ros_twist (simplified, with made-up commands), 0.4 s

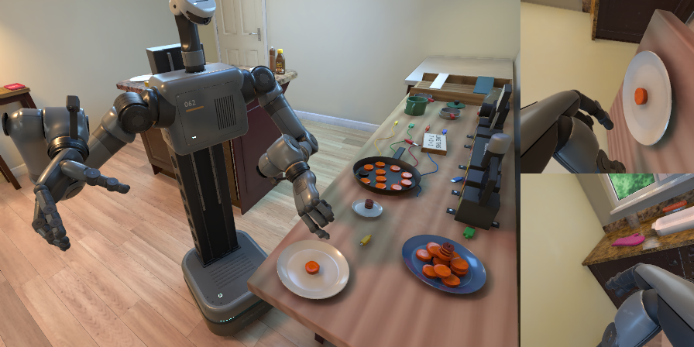R 488 -390 292, 78 43 -46, 44 -89 -9, 96, tips 17 -13 122, 29 106 123, 6 107 125, -18 107 121. L 608 55 87, 60 41 -69, -65 75 -13, 29, tips 16 -15 124, 26 -77 125, 6 -44 74, -13 -40 66. Camera 953 -345 576, -71 44 -54, 56 82 -7

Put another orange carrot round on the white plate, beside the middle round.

right_twist: {linear: {x: 0.000, y: 0.000, z: 0.000}, angular: {x: 0.00, y: 0.00, z: 0.00}}
right_gripper: {position: 0.096}
right_thumb: {thumb_x: 0.000, thumb_y: 0.000, thumb_z: 0.000}
right_index: {index_x: 0.000, index_y: 0.000, index_z: 0.000}
right_middle: {middle_x: 0.000, middle_y: 0.000, middle_z: 0.000}
right_ring: {ring_x: 0.000, ring_y: 0.000, ring_z: 0.000}
left_twist: {linear: {x: -0.064, y: 0.224, z: 0.007}, angular: {x: -0.02, y: 0.04, z: 0.52}}
left_gripper: {position: 0.029}
left_thumb: {thumb_x: 0.000, thumb_y: 0.000, thumb_z: 0.000}
left_index: {index_x: 0.000, index_y: 0.000, index_z: 0.000}
left_middle: {middle_x: 0.000, middle_y: 0.000, middle_z: 0.000}
left_ring: {ring_x: 0.000, ring_y: 0.000, ring_z: 0.000}
